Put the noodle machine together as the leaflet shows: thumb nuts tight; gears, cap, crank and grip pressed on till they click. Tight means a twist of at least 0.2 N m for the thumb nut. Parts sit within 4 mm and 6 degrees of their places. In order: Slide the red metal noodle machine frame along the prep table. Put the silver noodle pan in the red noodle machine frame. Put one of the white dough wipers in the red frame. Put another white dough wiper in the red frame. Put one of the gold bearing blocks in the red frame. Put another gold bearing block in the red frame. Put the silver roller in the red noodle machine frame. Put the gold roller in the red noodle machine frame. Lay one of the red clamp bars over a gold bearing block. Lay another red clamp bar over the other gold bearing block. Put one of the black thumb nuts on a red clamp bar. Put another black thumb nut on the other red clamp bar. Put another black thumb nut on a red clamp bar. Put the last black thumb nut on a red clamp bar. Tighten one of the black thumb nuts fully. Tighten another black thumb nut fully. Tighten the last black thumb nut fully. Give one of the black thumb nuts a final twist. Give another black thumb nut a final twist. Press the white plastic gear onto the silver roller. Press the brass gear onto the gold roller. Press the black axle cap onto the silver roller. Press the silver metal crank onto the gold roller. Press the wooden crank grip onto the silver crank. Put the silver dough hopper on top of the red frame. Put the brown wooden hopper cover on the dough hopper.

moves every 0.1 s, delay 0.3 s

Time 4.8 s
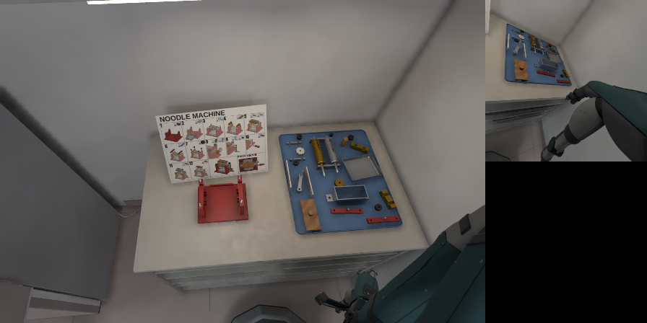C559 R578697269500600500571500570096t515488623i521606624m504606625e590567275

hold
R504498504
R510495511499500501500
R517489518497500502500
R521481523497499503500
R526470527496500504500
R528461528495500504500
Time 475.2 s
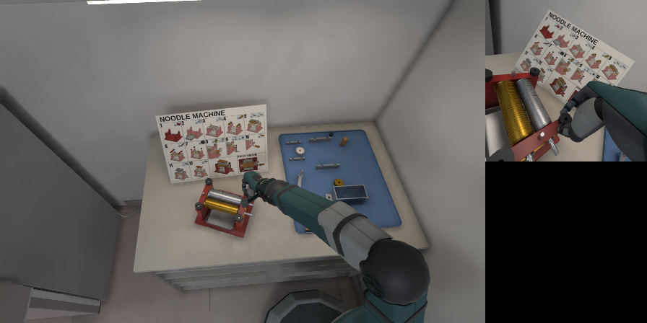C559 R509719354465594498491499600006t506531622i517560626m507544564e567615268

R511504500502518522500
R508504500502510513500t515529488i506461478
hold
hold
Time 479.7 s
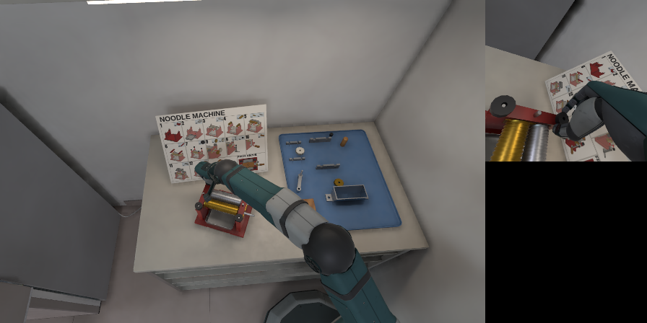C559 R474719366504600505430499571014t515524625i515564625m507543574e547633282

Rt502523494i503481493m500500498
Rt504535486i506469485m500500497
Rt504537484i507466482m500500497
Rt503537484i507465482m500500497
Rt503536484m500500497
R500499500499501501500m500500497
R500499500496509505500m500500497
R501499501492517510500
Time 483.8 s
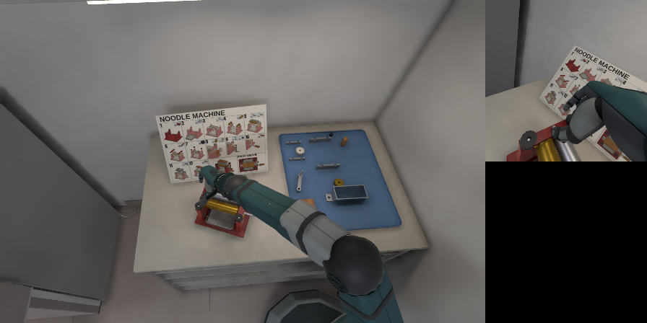C559 R471710352476597497455491589024t515520624i515574625m506543574e552622270

R495511490504487492500
R498509496501495497500
R499504499500498499500
hold
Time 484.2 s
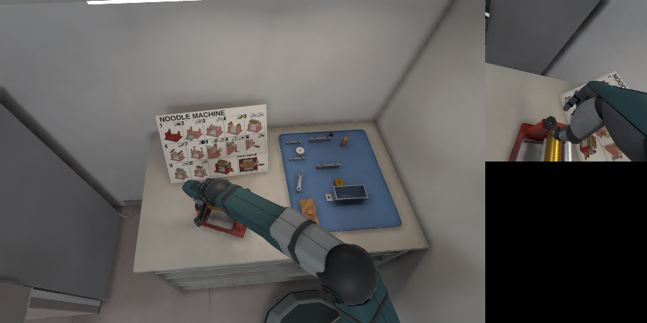C559 R467711342503600505422499563024t515520624i515574625m506543574e548623269

hold
R500505500500501501500
R499511499
R500514500
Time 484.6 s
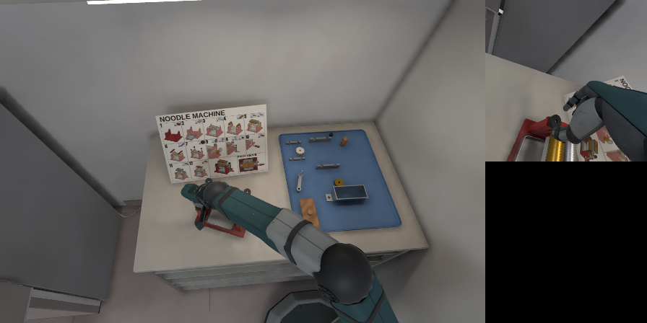C559 R467713342505600506420500561024t515520624i515574625m506543574e548624269

R500513500t501505500i500495500
R501508500
R500503500i500495500
Rt500504500i500495500
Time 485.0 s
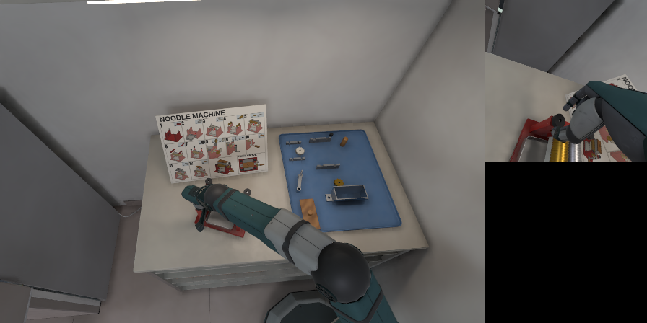C559 R466718342504600506421500561022t515521624i515574625m506543574e547625270

Rt500504500i500495500
Rt500504500i500495500
Rt500499500i500495500
Ri500495500
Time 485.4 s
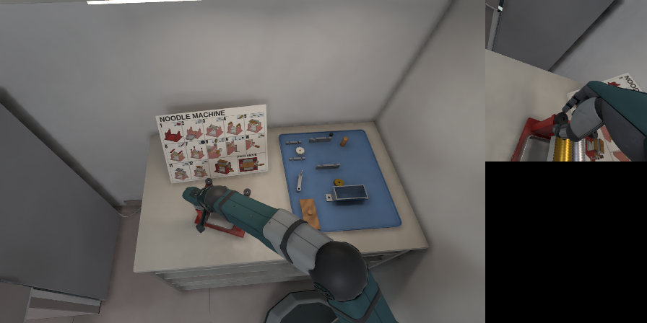C559 R466719342504600506421500561015t515526625i516567626m506543574e546625271

hold
Rt501516496i502487496m500500499
Rt502530490i504474489m500500497
Rt504539483i507465481
Rm500500497
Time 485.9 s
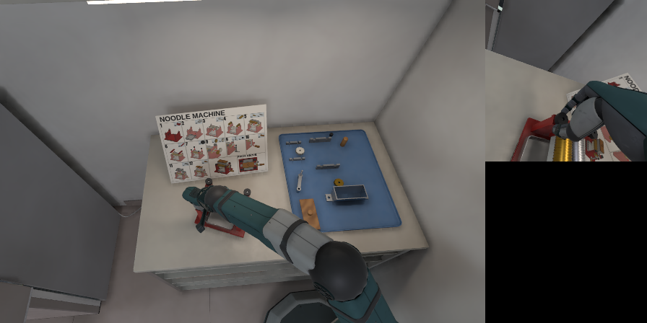C559 R466719342504600506421500561012t515526624i516562626m506543574e546625271

Rt504537483i500467481m500500497
R501499502499502501500t507537484i504467482m500500497
R503499504495510505500t508537483m500500497
R504499505491518509500m500500497
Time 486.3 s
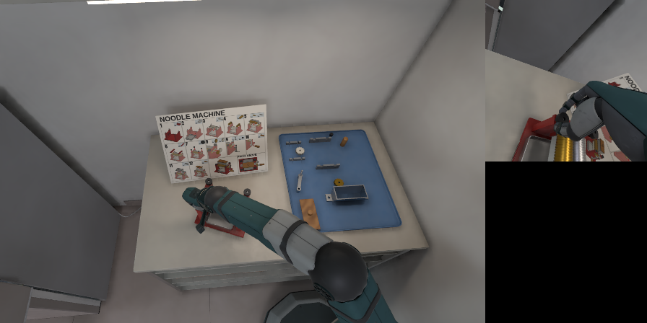C559 R466719341504600506421500561008t513528624i517560625m506544571e546625270

R505499506489523511500
R506499506489524513500t511537483i505468482m500500497
R507500506490524515500
R508500505491524517500
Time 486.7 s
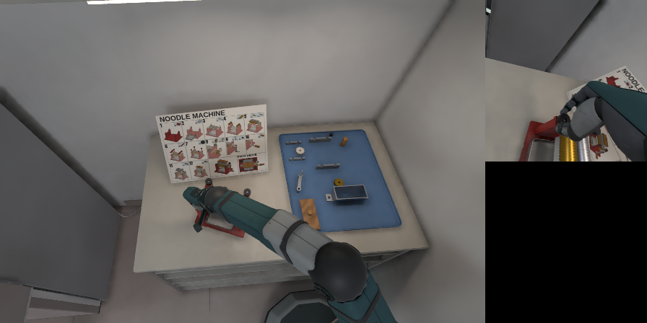C559 R466719341496600497432500573007t510529624i517560625m506544567e547625271

R509500505492525519500t516536484m500501498
R510501506492525521500
R511501505493525525500t513534485i504468482
R511502504495523527500
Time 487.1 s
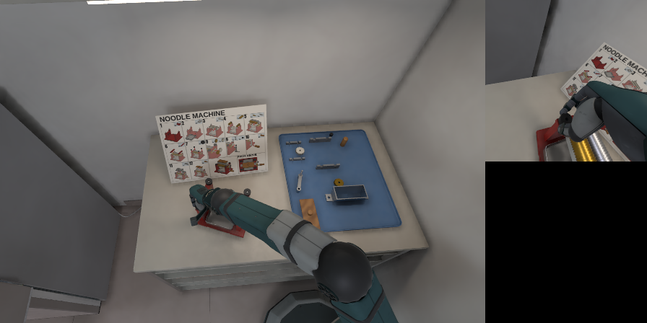C559 R465719341472595488459500591005t506531622i518559625m506544565e549623270

R513500504497515519500t505533485i505469483
hold
hold
hold
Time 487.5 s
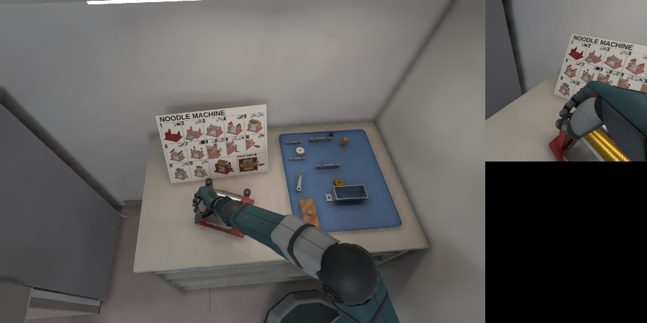C559 R464720341439579494489500599000t516536622i518555623m506545563e550622269

R506499501t502525489i503477488
R503499500499500500500t501509497i501492497
R509495501499501500500t500499500i500502500
R515491503500502500500t499497500i499504500
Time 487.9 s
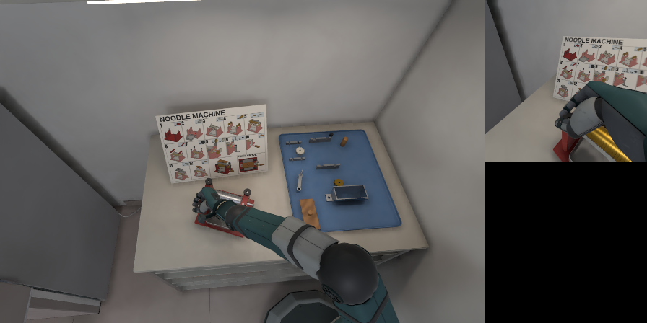C559 R464719341437577495491499600000t517536623i518554624m506545563e550623269

R516487502t498497500i499504500
R513484501t496491499i498513500m500499505
R505491499t496489500i498514500m500498507
Rt499491500i499511500m500499508
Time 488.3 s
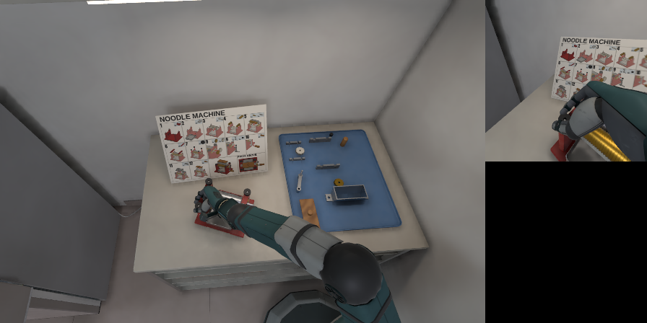C559 R468717342437577496493499600010t518528624i517561625m506545563e553621268

R499500500i499504500m500500506
Rm500501504
R501499501t500497501i499504501
R504494506500501499500
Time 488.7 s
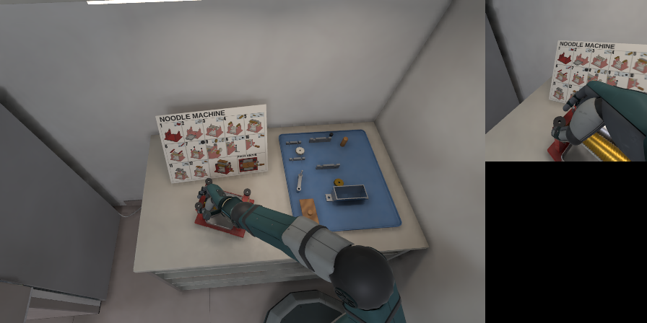C559 R469714342437578496493500600024t515520624i516574625m506543571e554620267

R510489513500502499500m500500501
R517487522500504498500t500499500
R522489529500505498500
R529491538500507498500
